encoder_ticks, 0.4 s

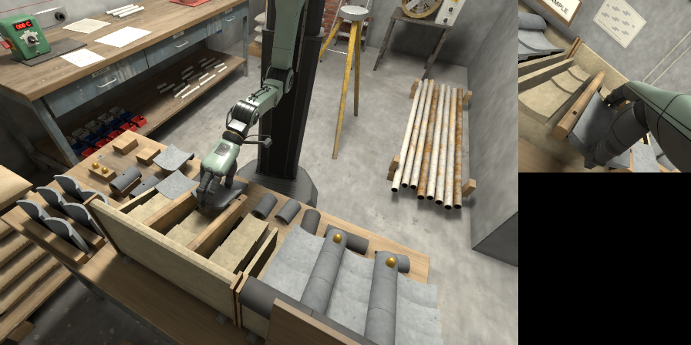R joints 9 2 102 -8 -45 9, 668 -93 146, 37 -11 -92, 89 -24 39, 106, tips 19 -7 149, 31 118 150, 8 118 150, -13 52 68. Torso joints 715. Base. Camera 1148 126 788, -68 -13 -72, -22 97 3
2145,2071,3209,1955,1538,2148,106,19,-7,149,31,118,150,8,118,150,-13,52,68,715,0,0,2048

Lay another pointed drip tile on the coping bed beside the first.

2149,2067,3202,1960,1558,2148,91,20,16,152,30,105,152,8,105,150,-13,52,68,715,0,0,2048
